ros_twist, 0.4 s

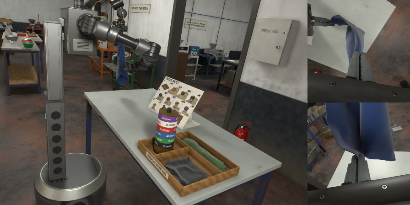R 432 73 285, -36 86 -37, 92 38 0, 2. L 413 196 497, 0 0 -100, -31 95 0, 3. Base. Camera -228 -1581 654, 47 81 -34, 88 -46 12

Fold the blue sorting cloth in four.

right_twist: {linear: {x: 0.011, y: -0.082, z: 0.065}, angular: {x: -0.46, y: -0.18, z: -0.02}}
right_gripper: {position: 0.005}
left_twist: {linear: {x: -0.027, y: -0.012, z: -0.017}, angular: {x: 0.00, y: 0.00, z: 0.06}}
left_gripper: {position: 0.000}
cmd_vel: {linear: {x: 0.000, y: 0.000}, angular: {z: 0.000}}
